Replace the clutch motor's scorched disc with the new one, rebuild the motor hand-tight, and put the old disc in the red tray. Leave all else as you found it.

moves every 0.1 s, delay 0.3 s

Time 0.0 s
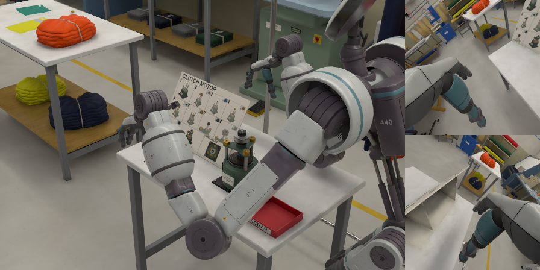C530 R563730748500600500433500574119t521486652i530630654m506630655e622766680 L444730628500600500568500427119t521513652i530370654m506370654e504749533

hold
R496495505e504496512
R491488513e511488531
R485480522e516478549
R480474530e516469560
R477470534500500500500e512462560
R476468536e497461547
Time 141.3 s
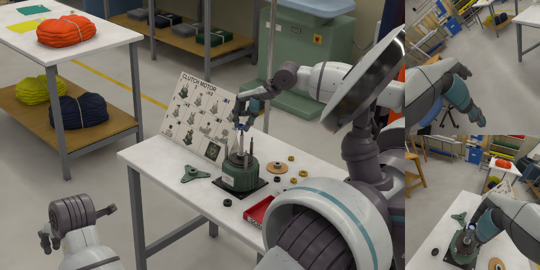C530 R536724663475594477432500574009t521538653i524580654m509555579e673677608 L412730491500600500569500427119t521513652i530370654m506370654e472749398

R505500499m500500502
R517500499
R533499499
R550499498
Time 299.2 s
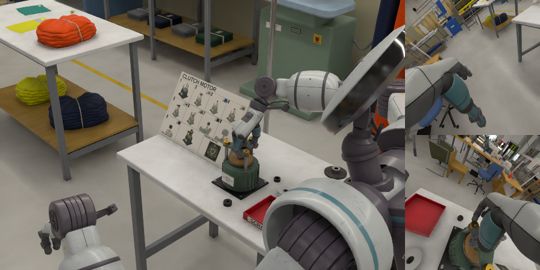C530 R539748648501600500414501449006t518539633i528576635m509554584e656677614 L412730491500600500569500427119t521514652i530370654m506370654e472749398

R500502504
hold
Rt508516493i501485492
R500500504t501503499i500497499
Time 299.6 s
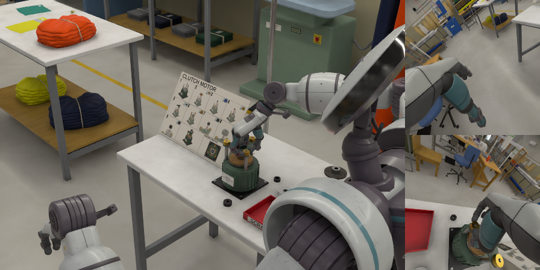C530 R539747648500600500403500476006t516538633i528576635m509555580e664675612 L412730491500600500569500427119t521514652i530370654m506370654e472749398

R500499504501501499500t500499500i500501500m500499501
hold
R501500503500502500500t500499500i500501500
R501500501500501500500t500498500i500501500
R501495500t500495500i500504500
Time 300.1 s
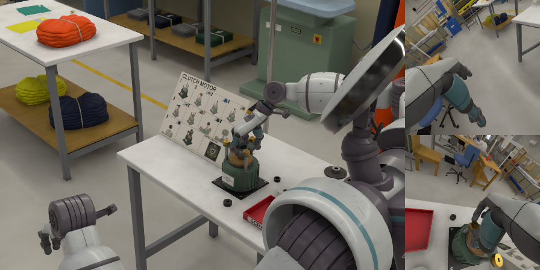C530 R539747648500600500403500477008t516537633i528577636m509555580e664675612 L412730491500600500569500427119t521514652i530370654m506370654e472749398

R500484500t503493501i498508499m500500505
R500470501t506495501i498510499m500500507
R498456501500502500500t506497500i497505499m500499509e504484500
R496455504500510500500t505499500i499501500m500500507e504481500
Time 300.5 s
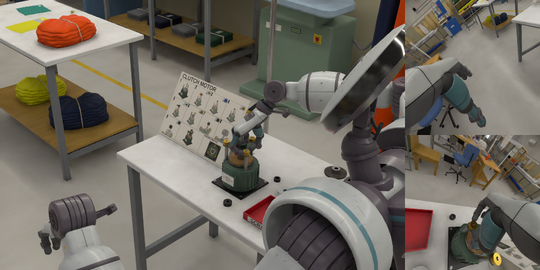C530 R539746649500600500403500478013t516534633i528580636m509554580e664675612 L412730492500600500569500427119t521514652i530370654m506370654e472749398

R491471509500523499500m499500505
R487489514500533499500
R486500515500536500500i500499500m500501502
R486501516501536501500
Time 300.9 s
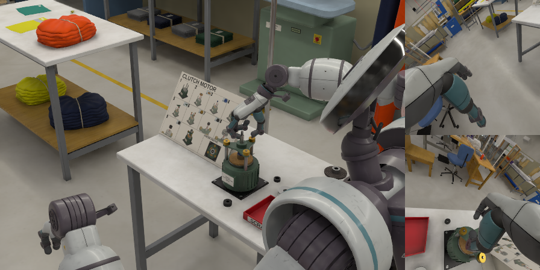C530 R538729650500600500401500488020t523530633i525587635m509554590e666669612 L412730491500600500569500427119t521514652i530370654m506370654e472749398

R486501515502536500500
R486500515502537500500t500501500e484503505
R485500516502539500500
R485502517502540500500
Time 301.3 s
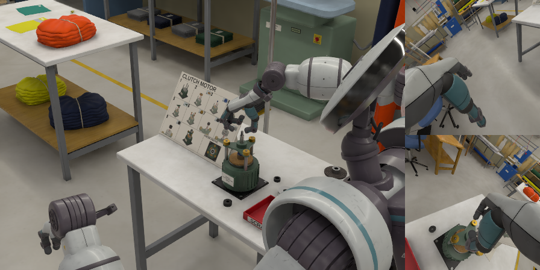C530 R532728656500600499407501538020t524530633i526586635m509555593e665666612 L412730492500600500569499427119t521514652i530370654m506370654e472749398

R484506516502539500500
R485515515502537499500
R489530511501526499500e468510505
R495543505e482513502
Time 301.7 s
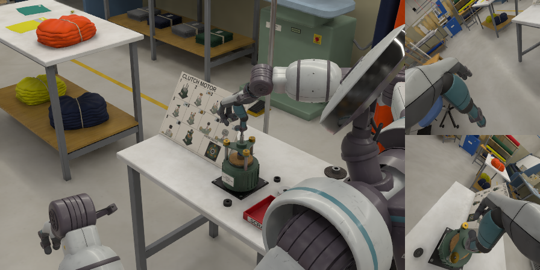C530 R526728663500600499442501581020t524530633i526586635m509555593e656667614 L412730492500600500569500427119t521514652i530370654m506370654e472749398

R500543501e493514500
R502533499501500500500
R501518500
hold
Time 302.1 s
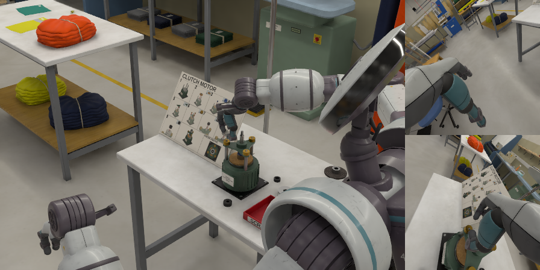C530 R522741666500600499468501595019t524530633i526586635m509555593e644671616 L411730492500600500569499427119t521514652i530370654m506370654e472749398

hold
hold
hold
Rt500504500i500496500
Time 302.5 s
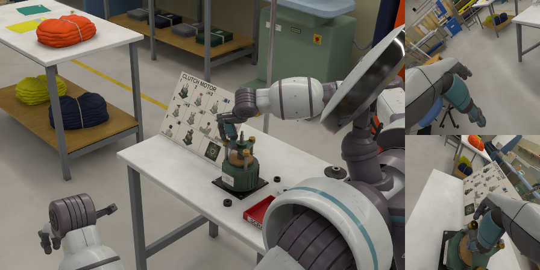C530 R523748666500600500468500595019t524530633i526586635m509555593e644675616 L412730491500600500569500427119t521514652i530370654m506370654e472749398

hold
Rt500504500i500495500
Ri501495500
Rt501502500
Rt501500500i500495500
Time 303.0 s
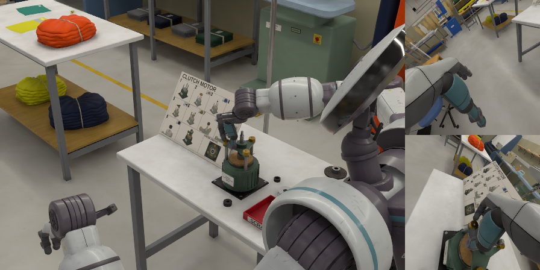C530 R523748666500600500468500595015t524534633i526583635m509555593e644675616 L412730491500600500569500427119t521514652i530370654m506370654e472749398

R500501500t500497500i500496500
Rt501505498i501495498m500500499
Rt502516494i503486493m500500496
Rt503525489i505479487
R500500499500509500500t503524489i505478487m500500496
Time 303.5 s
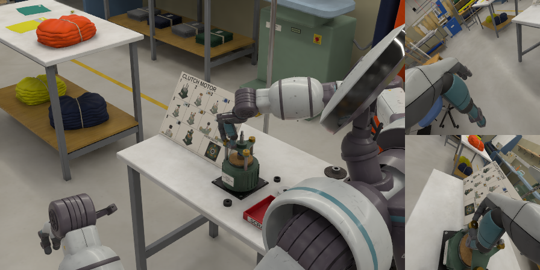C530 R523748666500600500468500595011t524534633i526577635m509555593e644675616 L412730492500600500569500427119t521514652i530370654m506370654e472749398

R500500498500522500500t503525488i505476486m500500496
R500500498501530499500m500500496e474502502
R500500498501532499500m500500496
R501500498500533499500m500500496
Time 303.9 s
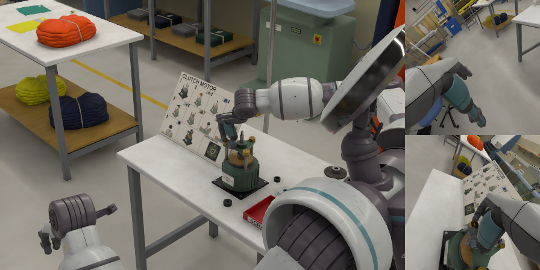C530 R523748666500600500472500596008t524537632i526576634m509555589e643675616 L412730492500600500569500427119t521514652i530370654m506370654e472749398

R501500497500533499500e467504500
R502500497500524499500t509524488m500500496
hold
hold
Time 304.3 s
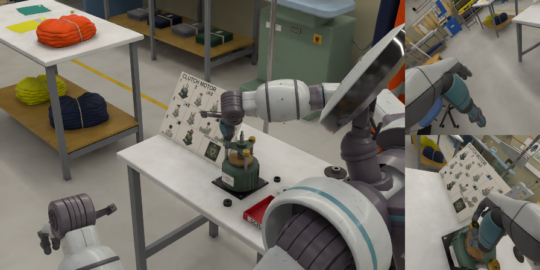C530 R522748666499600500516500599006t519539632i528576635m509555583e631677617 L411730492500600500569499427119t521514652i530370654m506370654e472749398

Rm500501498
Rt510522489i503478487m500501499
Rt505510496i501489495
Rt500499500i500499500m500499501
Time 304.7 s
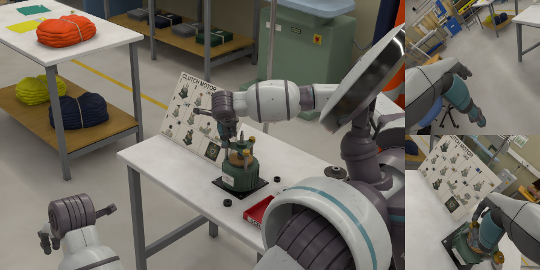C530 R522748666500600501535499594006t518539632i528576635m509555580e625677617 L411730492500600500569499427119t521514652i530370654m506370654e472749398

Ri500501500
R502500498t500499500
R501492499499501500500t500499500i500501500
R500480500t500498500i500502500
R500464500t501495500i499506499m500500502
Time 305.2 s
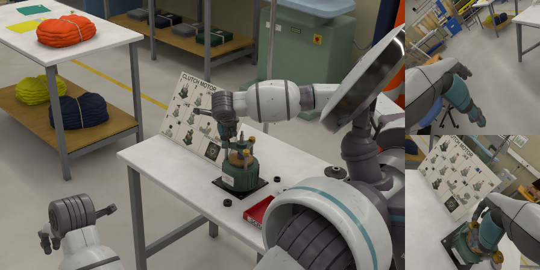C530 R523748666500600500536500593008t518538633i528577635m509555579e625677617 L412730492500600500569499427119t521514652i530370654m506370654e472749398

R501453500t503492501i498509500m500499507e503479502
R517458501500496500500t504492501i497509500m500499509e522479502
R539475503500489500500t504495500m500500509e550485499
R558492506499484500500m500501506e572493494
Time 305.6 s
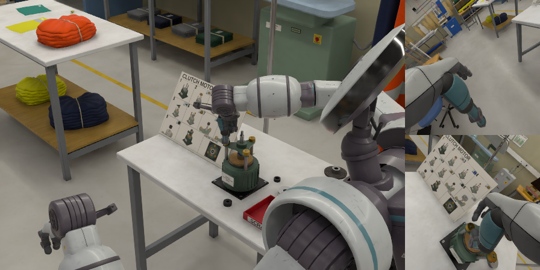C530 R523740665500600500536500593012t519535632i528580635m509555580e626675617 L412730492500600500569500427119t521514652i530370654m506370654e472749398

R565497507499482500500m500501504e577495489
R565504506499481500500e579499483
R563507505499480500500e577499478
R558516505499478501500e572499474
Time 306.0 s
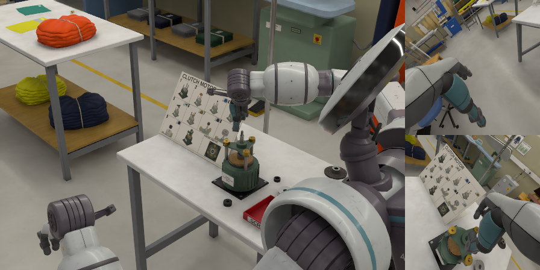C530 R536728667500600500523500597024t523527633i525589635m509554591e644668617 L411730491500600500569500427119t521514652i530370654m506370654e472749398

R553530504499477501500e562502473
R544543504499476501500e550504475
R534554504499476501500t501500501e536506480
R522561503499477501500e522507487
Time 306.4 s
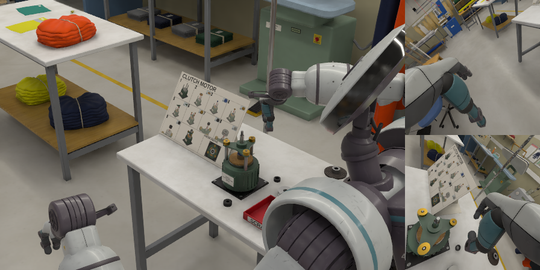C530 R563731669501600500494500600024t523527633i525589635m509555592e675667608 L412730491500600500569500427119t521514652i530370654m506370654e472749398

R513563502499478501500
R507564500500480501500
R504565500500481501500
R501557500500484500500
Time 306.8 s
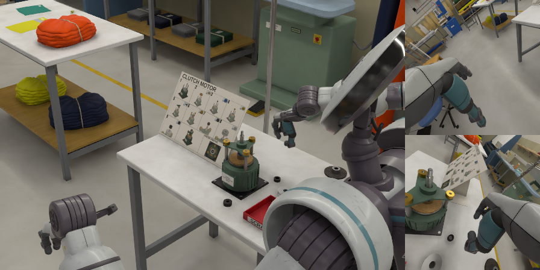C530 R577751670501600500461500592024t524527633i525589635m509555593e690670600 L412730491500600500569500427119t521514652i530370654m506370654e472749398

R500544501500488500500
R499527500500493501500
R500512499
hold
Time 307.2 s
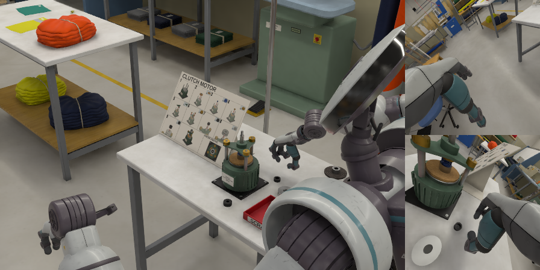C530 R580777671501600500437501578024t524527634i525589635m509555593e688675601 L412730492500600500569500427119t521514652i530370654m506370654e472749398

R500500500500500500500
hold
hold
R493504496
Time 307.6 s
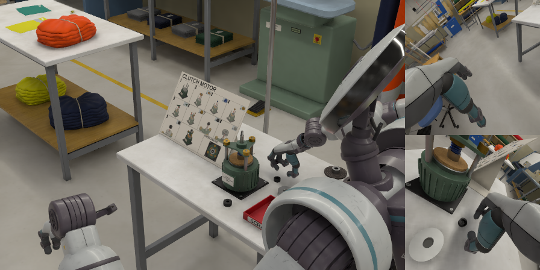C530 R579783670500600500433500574024t524527634i525589635m509555593e687677601 L412730492500600500569500427119t521514652i530370654m506370654e472749398

R486509491e490502505
R485512490
R489512494
R494514496
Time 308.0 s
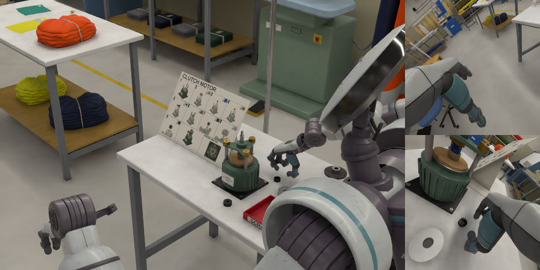C530 R579784670500600500433500574024t524527634i525589635m509555593e686678602 L412730492500600500569500427119t521514652i530370654m506370654e472749398

R497513498
hold
R500505499
hold
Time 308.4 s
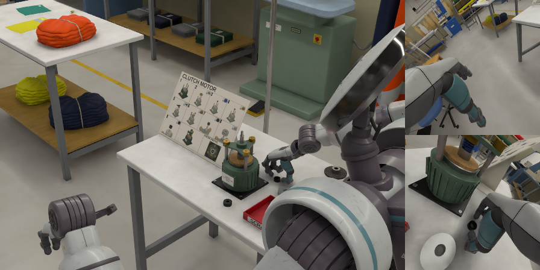C530 R573789667500600500433500574024t524527634i525589635m509555593e682680604 L412730491500600500569499427119t521514652i530370654m506370654e472749398

Ri500501502
Rt500502500i500500502
R500503499t500505500i500496502
R500502499t500505500i500496501
Rt500504500i501496501
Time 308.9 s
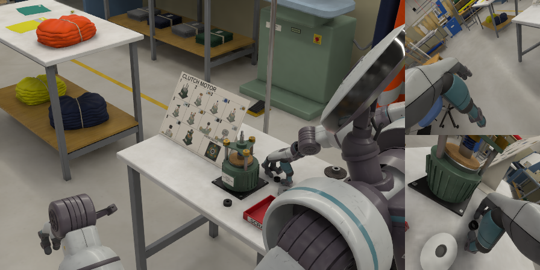C530 R573790667500600500433499574024t524527633i525588634m509555593e682680604 L412730491500600500569500427119t521514652i530370654m506370654e472749398

Ri501496501
Rt500502500i501496501
Rt500502500i500496501
Rt500503500i500496501
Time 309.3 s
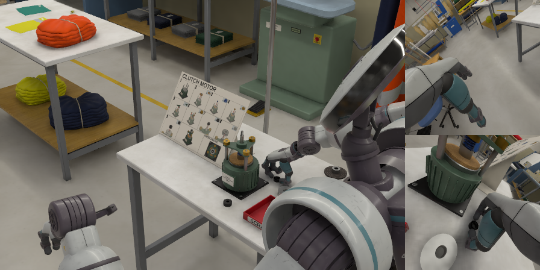C530 R573790667500600500433500574017t524532634i526584635m509555593e681680604 L412730491500600500569500427119t521514652i530370654m506370654e472749398

Rt500503500i500496501
Rt500499499i499500500
Rt500502498i500497499m500500499
Rt500506497i501494497m500499496
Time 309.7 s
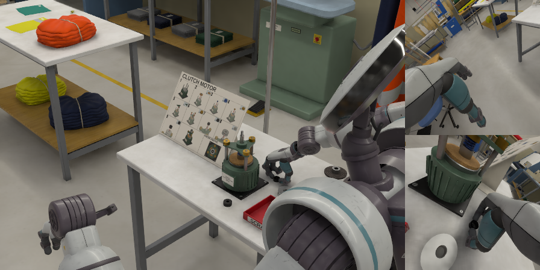C530 R573790667500600500433500574012t525535634i526580635m509555593e681680604 L412730491500600500569500427119t521514652i530370654m506370654e472749398

Rt500509497i501492497
Rm500500496
R501501499t501508497i502491497m500500496
R501496499m500500496
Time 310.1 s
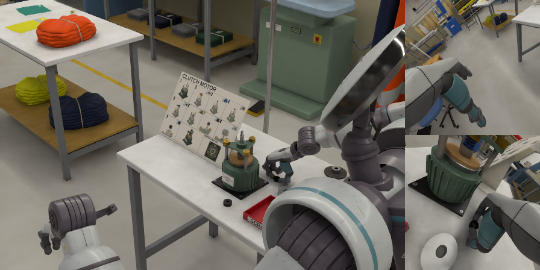C530 R573790667500600500433500574010t524536632i526578634m509554590e681680604 L412730491500600500569500427119t521514652i530370654m506370654e472749398

R501490499t501508498m500500496
R500479500i501491497m500500496
R500473501
R500480500m500500496
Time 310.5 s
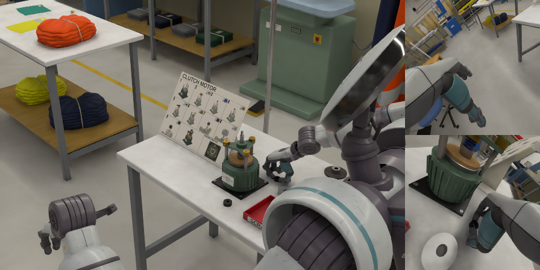C530 R573789667500600500433500574009t524537632i527578635m509554585e682680604 L412730492500600500569500427119t521514652i530370654m506370654e472749398

hold
hold
Rm500502499
hold
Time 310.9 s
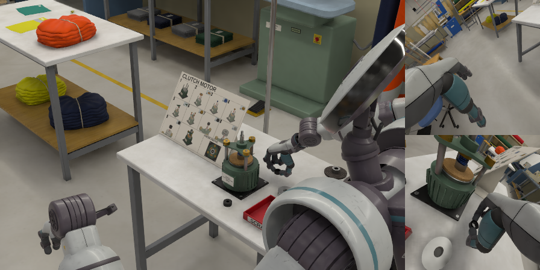C530 R573781667500600500433500574009t524537633i526578635m509554580e685677603 L412730491500600500569500427119t521514652i530370654m506370654e472749398

hold
R500488500
R500474500
R500458501
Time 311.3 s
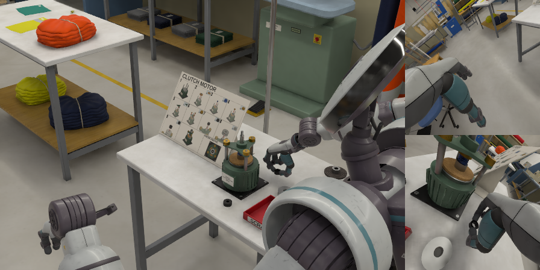C530 R573781667500600500433500574010t524537633i526578635m509556579e685677603 L412730492500600500569500427119t521514652i530370654m506370654e472749398

R500448499e512483495
R499439500e513482494
R497437500e510485495
R489438499e503487499
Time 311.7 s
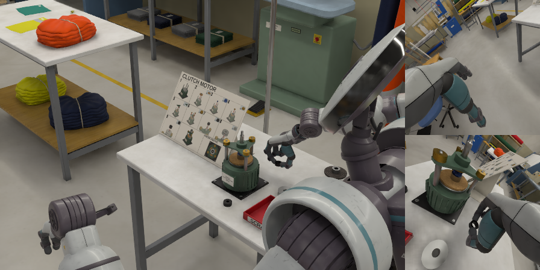C530 R573769667500600500433500574010t524537633i526578635m509556579e688675601 L412730492500600500569500427119t521514652i530370654m506370654e472749398

R479442498
R464453496
R451464494
R442481493
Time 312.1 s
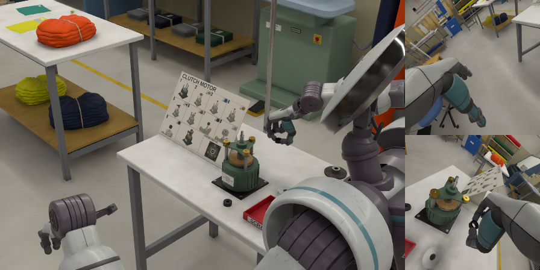C530 R571743666500600500433499574010t524537633i526578635m509556579e692668599 L412730491500600500569500427119t521514652i530370654m506370654e472749398

R440492493e452499522
R448500494e457499518
R461500496
R479501497
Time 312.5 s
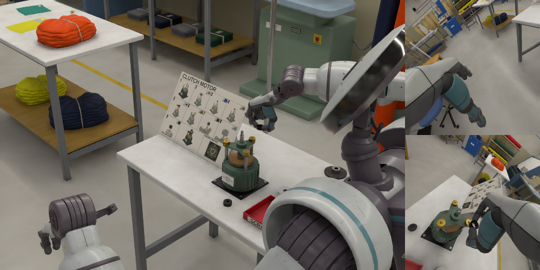C530 R550730664500600500433500574010t524537633i526578635m509556579e679667606 L412730491500600500569499427119t521514652i530370654m506370654e472749398

R493499499
hold
hold
R500506501
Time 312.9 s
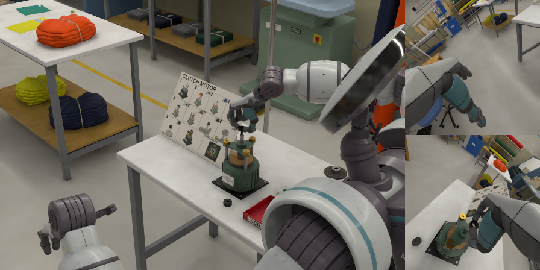C530 R536730662501600500433501574010t524537633i526578635m509556579e665667612 L411730492500600500569499427119t521514652i530370654m506370654e472749398

R500512501
R500517501
R500518500
R501520500
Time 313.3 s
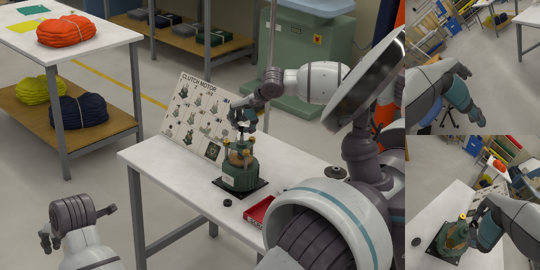C530 R536732662500600500433500574010t524537633i526578635m509556579e665667612 L412730491500600500569500427119t521514652i530370654m506370654e472749398

R501522500
R500523501
R499515501
R500507500
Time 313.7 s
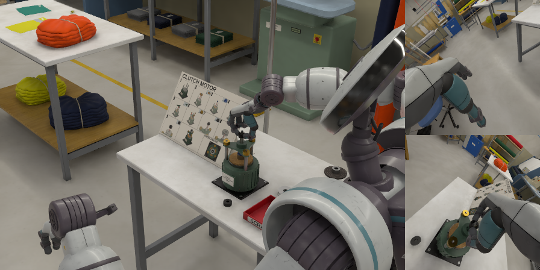C530 R536739662500600500433500574010t524536633i526577635m509556579e664669612 L412730491500600500569500427119t521514652i530370654m506370654e472749398

hold
hold
hold
R500502500500499499500t501507498i501494497e498495501
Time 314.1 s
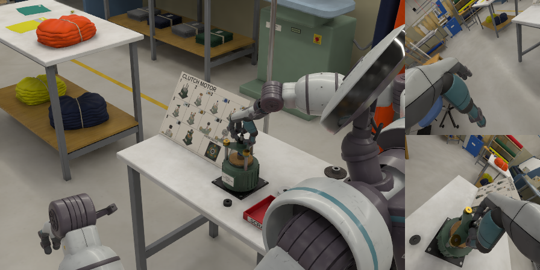C530 R536744662500600500433500574010t524536633i527577634m509556579e664672612 L412730491500600500569500427119t521514652i530370654m506370654e472749398

R500500500t500502499i500498499e498494501
R500499501t500499500i500500501e500498500
Ri500501500
Rt500499500
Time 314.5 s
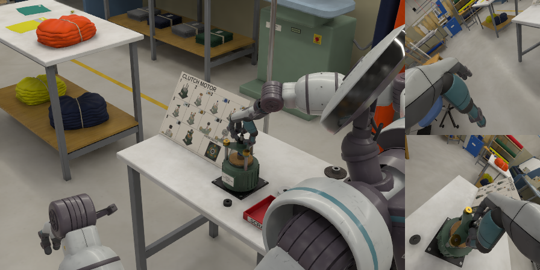C530 R536744662500600500432500573011t525536633i526577634m509556579e664671612 L412730491500600500569500427119t521514652i530370654m506370654e472749398

R500498500t500499500i500501500
R500490500t500497500i500503500
R499479500t500493500i499509500m500499504
R500466500t500492500i499510500m500498508
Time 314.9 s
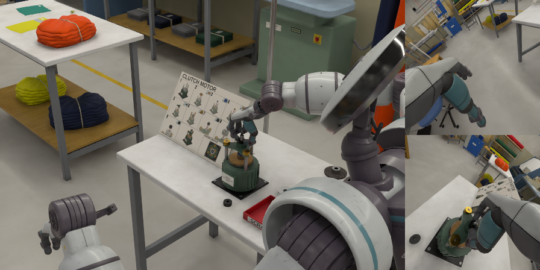C530 R536743663500600500432500573013t525534634i526579635m509556579e664671612 L412730491500600500569500427119t521514652i530370654m506370654e472749398

R500459500t500496499i499507500m500498509
R500460500m500499508e502486500
R500468500t500501500m500500506e501487500
R500483500
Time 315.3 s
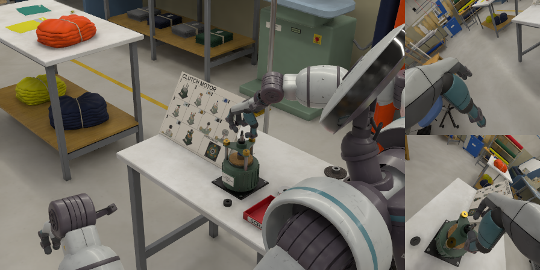C530 R536733663500600500432500573024t525526634i525588635m509554585e665669612 L412730492500600500569500427119t521514652i530370654m506370654e472749398

R500494500
Rm500500501
R500500501500501500500
hold
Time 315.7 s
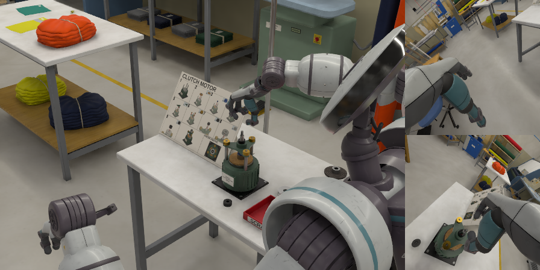C530 R536722662500600500432500573024t525527633i525589635m509554592e665664612 L412730491500600500569500427119t521514652i530370654m506370654e472749398

hold
Ri500500501
Rt500498505i500504507m499500506
Rt500487515i501517517m498503525
Rt501472519i502531518m498529550
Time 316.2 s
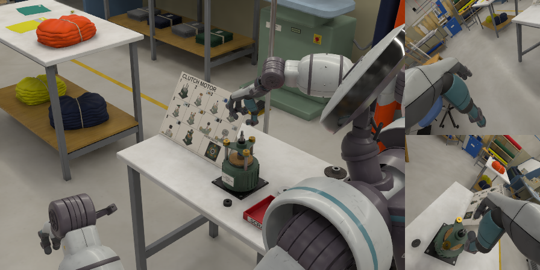C530 R536722663500600500433500574024t524527633i525589635m509554593e665664612 L412730492500600500569500427119t521514652i530370654m506370654e472749398

Rt501467513i507529511m501567553
Rt498474504i507520501m502564533
Rt496487499i506509498m502546509
Rt497494499m501520500
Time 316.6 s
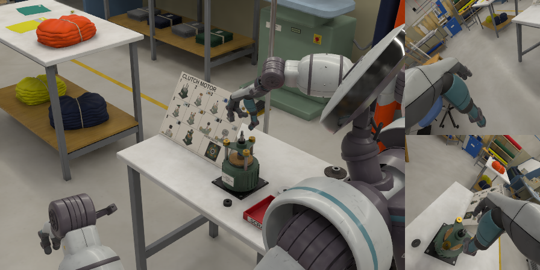C530 R536722663500600500433500574065t525507652i526616655m507568634e665664612 L412730492500600500569500427119t521514652i530370654m506370654e472749398

hold
hold
R511500494t500504501i501502499m500498500
R525501488t499507502i501498500m500494500
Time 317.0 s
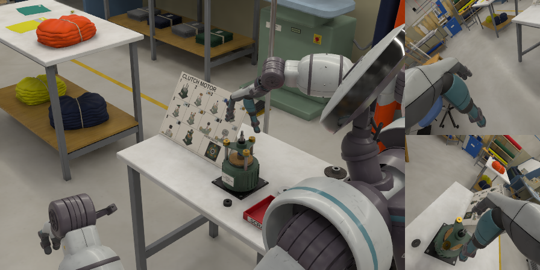C530 R536722663500600500433500574119t522486652i533625655m509628654e665664612 L412730492500600500569500427119t521514652i530370654m506370654e472749398

R540502481t499510501i500495499m500490500
R549503476t500511501i500495499m500489500
R553508474t500509500i500496498m500489500
R552515475i500495499m500489500
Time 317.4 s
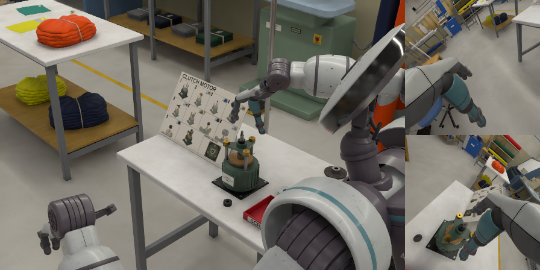C530 R543722660500600501433500574112t521491653i534620657m509626654e670664610 L411730492500600500569499427119t521514652i530370654m506370654e472749398

R548525477t500504499i500493499m500489500
R543535480t500506500i500491500m500495500
R533545484t500508500i500495500m500495500
R524552488t500504500i500495500m500496500
